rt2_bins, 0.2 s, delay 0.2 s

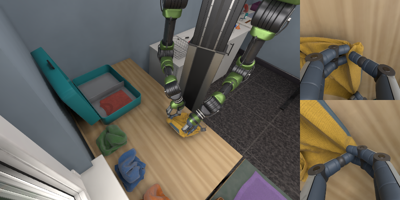R 356 -38 85, 24 -11 -97, 44 -88 21, 0, tips 0 -1 139, 12 2 143, -12 7 145. L 416 85 85, 23 -13 -96, 77 -58 26, 0, tips 0 6 140, 12 -9 144, -12 -10 145. Base. Camera 944 71 942, -58 -27 -77, -46 89 3

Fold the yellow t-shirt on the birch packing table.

0 128 128 129 127 127 128 255 128 128 128 128 128 128 128 128 128 128 128 129 128 128 128 255 128 128 128 128 128 128 128 128 128 128 128 128
